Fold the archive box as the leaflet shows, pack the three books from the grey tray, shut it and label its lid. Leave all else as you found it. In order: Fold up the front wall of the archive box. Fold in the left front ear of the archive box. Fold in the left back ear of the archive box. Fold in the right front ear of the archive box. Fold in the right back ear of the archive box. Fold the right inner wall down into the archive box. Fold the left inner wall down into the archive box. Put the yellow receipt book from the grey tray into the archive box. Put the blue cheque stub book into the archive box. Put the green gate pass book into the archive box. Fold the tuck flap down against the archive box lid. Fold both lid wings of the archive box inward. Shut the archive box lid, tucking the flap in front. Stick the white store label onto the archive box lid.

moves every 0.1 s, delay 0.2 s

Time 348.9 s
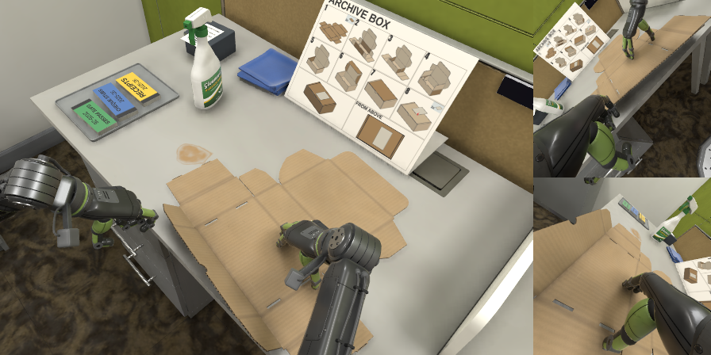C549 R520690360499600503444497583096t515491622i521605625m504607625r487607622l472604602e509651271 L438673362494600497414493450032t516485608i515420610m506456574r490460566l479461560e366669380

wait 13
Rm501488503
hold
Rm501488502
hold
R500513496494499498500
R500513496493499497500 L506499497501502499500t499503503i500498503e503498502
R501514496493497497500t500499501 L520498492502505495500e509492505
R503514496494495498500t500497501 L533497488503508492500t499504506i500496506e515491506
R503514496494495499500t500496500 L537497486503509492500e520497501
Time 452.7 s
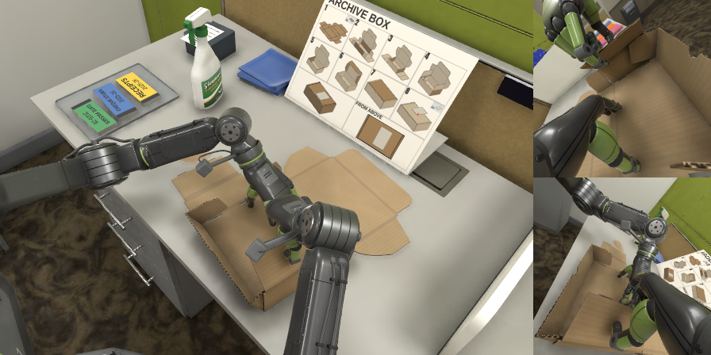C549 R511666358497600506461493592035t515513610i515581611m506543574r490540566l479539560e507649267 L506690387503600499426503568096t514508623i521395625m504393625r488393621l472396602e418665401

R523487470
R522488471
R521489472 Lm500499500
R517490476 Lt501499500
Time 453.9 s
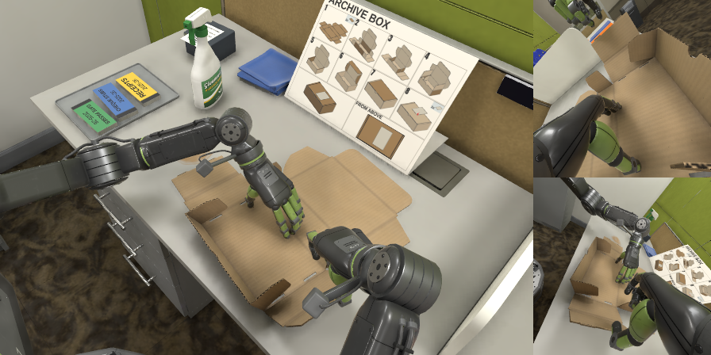C549 R528656335497600506461493592035t515513611i515581611m506544574r490540566l479539560e509644254 L506690387502600499427502568096t515508623i521395625m504393625r488393621l472396602e418664401

R492493505 L497452501500499501500t499504500
R492493505 L497463503498496501500m500501499
R493495506 L496475503496492500500
R493496507 L496486503495487500500
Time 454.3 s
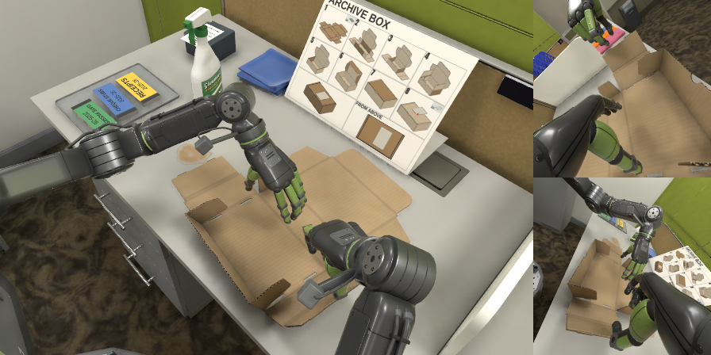C549 R526654337497600506461493592035t515513611i515581611m506544574r490540566l479539560e509643255 L505673387499600500426499568096t515512623i521395625m504393626r488393621l472396602e422655401

R492496507 L495495505493484500500
R491497508 L496499505492484500500
R491499509 L496500506493484500500
R492499509 L497500505493484500500
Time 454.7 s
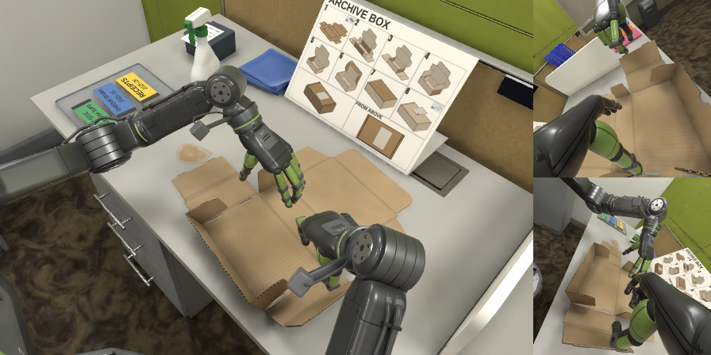C549 R523653340497600506461493592035t515513611i515581611m506544574r490540566l479539560e509643257 L504666388500600492416504553096t515512623i521395625m504394625r488393621l472396602e420654404

R492499508 L497501505492484500500
R491499508e500498504 L498500505492484499500
R491500509t500499500i500501501e500498505 L498500506493483500500
R492501509 L499499506493483500500
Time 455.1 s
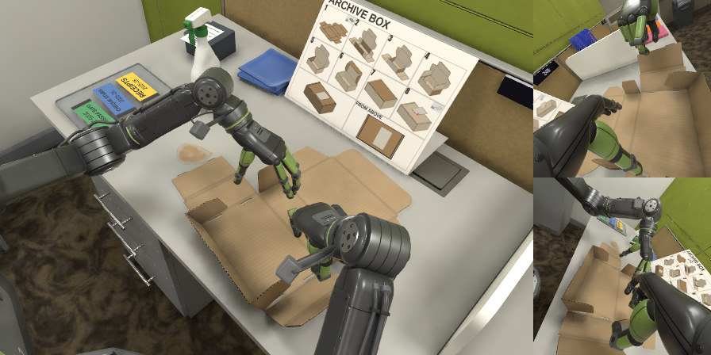C549 R520653344497600506461493592035t515513611i515581611m506544574r490540566l479539560e509643260 L503666390503598481405509530096t515512623i521395625m504394625r488393621l472396602e415659406

R492502508t500498501i500501502 L500499505493484500500
R492503508 L501499506492484500500e492505503
R492503509t500499502i500500502 L501498506492484500500
R492503509i500500501 L501498507493484499500
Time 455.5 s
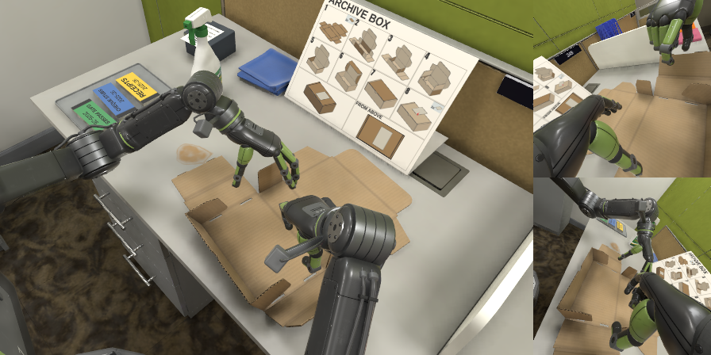C549 R516653348497600506461493592036t515512612i515583613m506544574r490540566l479539560e509643262 L503666392509595471401511504096t515512623i521395625m504394625r488393621l472396602e411663407

R492503508t500497505i500503505 L502498507493484499500
R492504508499499499500 L503498507493484500500
R492505508t500497505i500505507 L503497507493484500500
R493505508499499499500t500497506i500503506 L503498507492483500500
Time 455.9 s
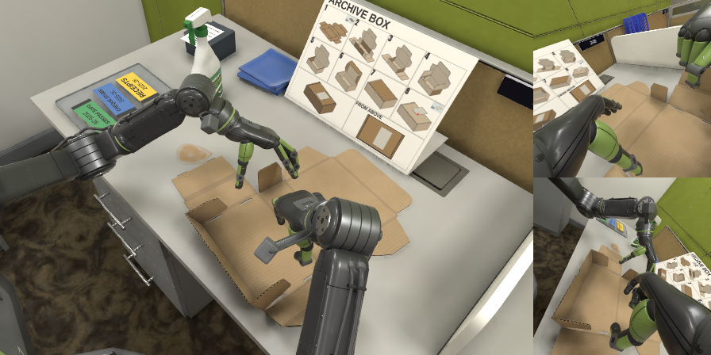C549 R513655352497600506461493592039t515510615i515584616m506544574r490540566l479539560e508644264 L505666395518591463403510478096t515512623i521395625m504394625r488393621l472396602e408666408

R494506508t500496505i500505505 L504497508492483500500
R493506508499499499500t498495504 L505497508493484500500
R493506508498499499500t499494502i500506501 L505497508493484500500
R493506507t501494501 L505499508492485499500
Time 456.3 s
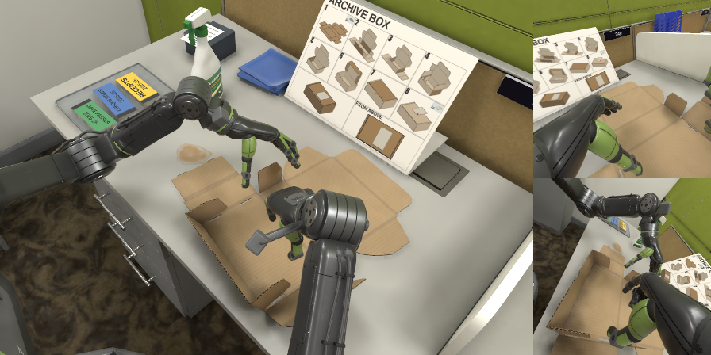C549 R510658356498600504460495592047t515505622i515590624m506544574r490540566l479539560e508645268 L507665398528586458412506453096t515512623i521395625m504394625r488393621l472396602e408667407

R493506507499499500500t502494500i500504500 L504501507491488497500
R493508507499499500500t501495500i500504500 L502504506489494493500
R494508507498499499500t500493500i500506500 L500506506488498490500
R494508507 L499508506487500488500
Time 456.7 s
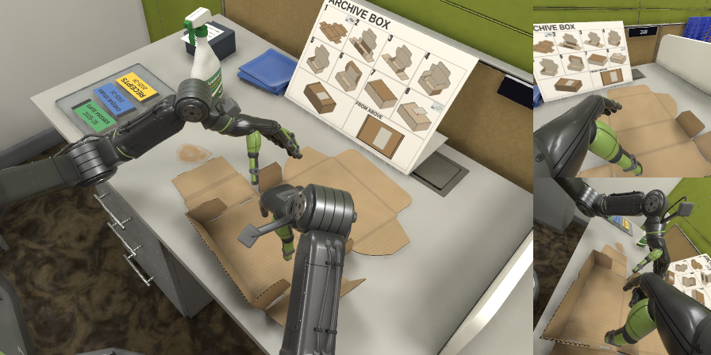C549 R507661359499600502459498591057t515498624i515597625m506544574r490540566l479539560e507645271 L510664402539580455424500435096t515512623i521395625m504394625r488393621l472396602e408669406

R494508507499499499500t500495499i501505499 L499509505487500488500
R494509507499499499500t500496499i500503499 L500510504487500488500
R495507506t500497499 L500508503488500489500
R497503503 L499504502493500494500
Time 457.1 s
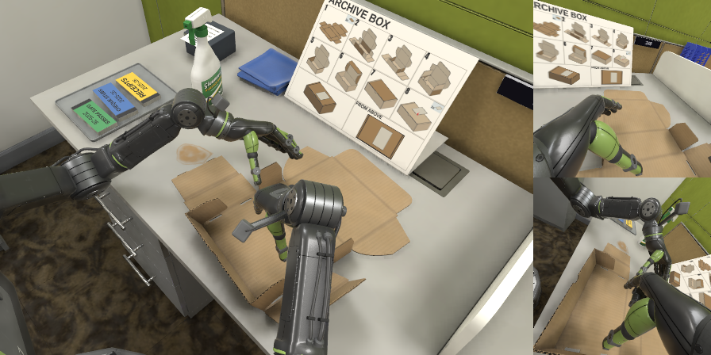C549 R505665362500600500457500590068t515491624i515604624m506544574r490540566l479539560e506647274 L510668404552562441425500434096t515512623i521395625m504394625r488393621l472396602e403678403

R499500500500500500500
hold
hold
hold
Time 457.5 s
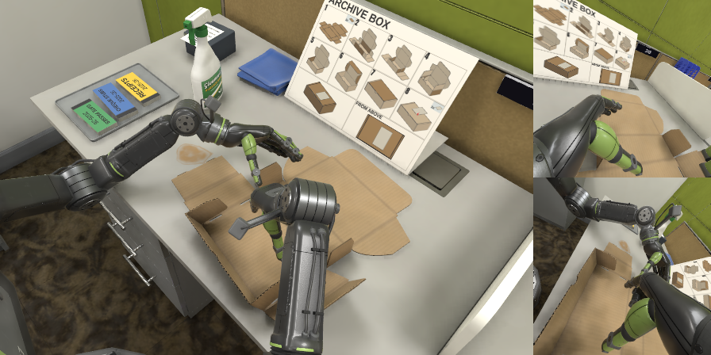C549 R504668364500600499457501590072t515488623i515605624m506544574r490540566l479539560e506647276 L511669405557550435425500434096t515512623i521395625m504394625r488393621l472396602e400683401

hold
R499498499
R499498498
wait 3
Ri500501500
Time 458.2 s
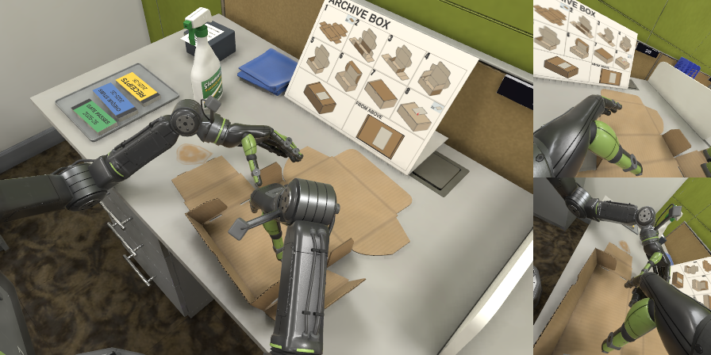C549 R504667364500600499457501590072t515488623i515605624m506544574r490540566l479539560e506647275 L511669405557550435425500434096t515512623i521395625m504394625r488393621l472396602e400683401

Rt500496499i501505498m500501506r500500502
Rt499488494i503513493m498515526r499503518l501497506
Rt498483490i504518490m497550540r496529543l499508531
Rt501482487i505520485m498571529r496569542l494544544
Rt501487489i504515487m500565507r498580519l488581520
Rt503493493i502503494r501555497l492571495
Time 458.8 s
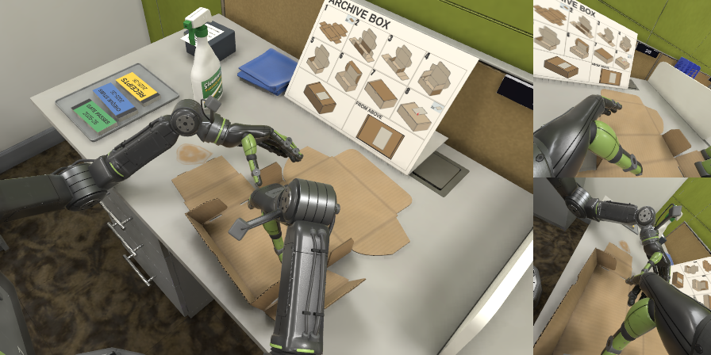C549 R504667364500600499457501590096t514473615i518618618m503574612r488554601l479540582e506647275 L511669405557550435425500434096t515512623i521395625m504394625r488393621l472396602e400683401

Rt500498497i501503496m500518493r502522492l496541479
Ri500502498r501511493l501513488
R499503500t499505504i500494505m500495505r500499503l503498502 L500500499
R498519501t499512509i500489509m500489509r500492508l502495505 L499504499
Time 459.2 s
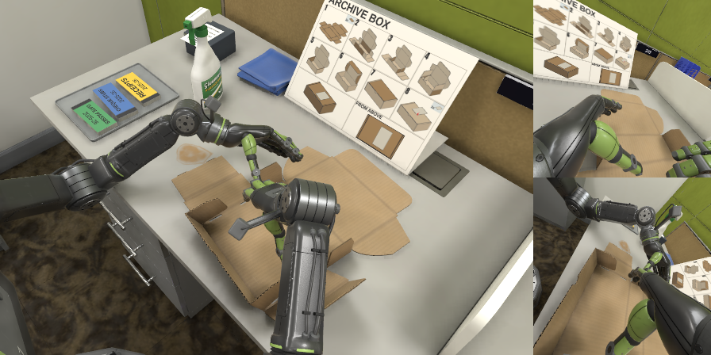C549 R504667364500600499457501590096t516464606i521628608m504628609r488624608l469622587e506647275 L511669405557550435425500434096t515512623i521395625m504394625r488393621l472396602e400683401

R498534501t500511509i500489509m500489509r500489509l502491509e498516496 L498509498
R498537501t500510507i500489508m500489508r500488508l501491508e498516496 L498511499
R498533501i500489508m500489508r500488507l500490508 L499510499
R498528500t500504502i500489506m500490506r500495503l500492506 L498510499
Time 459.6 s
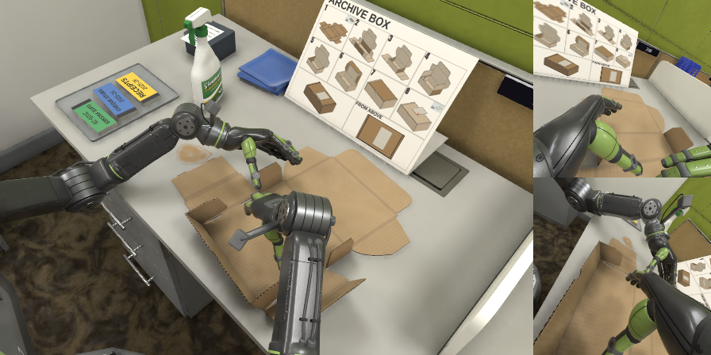C549 R503678365500600499457501590096t515475615i521618617m504618618r488618615l472616594e505651275 L511672405557550435425500434096t515512623i521395625m504394625r488393621l472396602e399684400

R499524500t500504502r500495503 L498510498
R499521500t500506504l500497502 L498510499
R499517499t500506504i500501500 L499509499
R499516498t500505501i500495502m500498501 L500506499
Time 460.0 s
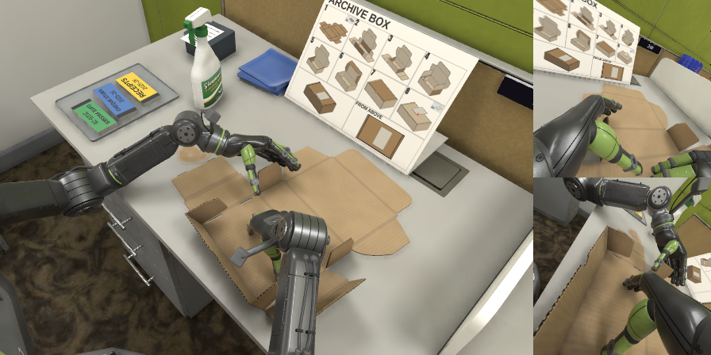C549 R503689365500600500457500590096t515481619i521606624m504606625r488609621l472606601e504658273 L510677405557550435425500434096t515512623i521395625m504394625r488393621l472396602e398686399

Rt500501500i500499500m500500501
Rt500505502m500503500
Rt500512504i500499501m500501501
Rt500518505i500494502m500499502
